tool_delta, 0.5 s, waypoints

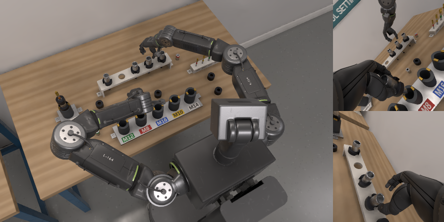R -32 1123 876, 1 100 0, -86 0 52, 40, tips 13 13 104, 20 65 105, 5 66 105, -8 33 55, -18 33 50. L -60 1079 586, 0 100 0, 32 0 -95, 19, tips 12 -24 104, 20 -55 105, 5 -56 105, -9 -36 47, -18 -35 43. Base. Camera 1284, 4 89 45, 100 -5 0

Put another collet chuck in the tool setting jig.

R500501552500500500485t500508500i500492500m500490500r500500501l500500500 L500502560501500498485t503475490i498515494m501510497r500500500l500500500 B500500500
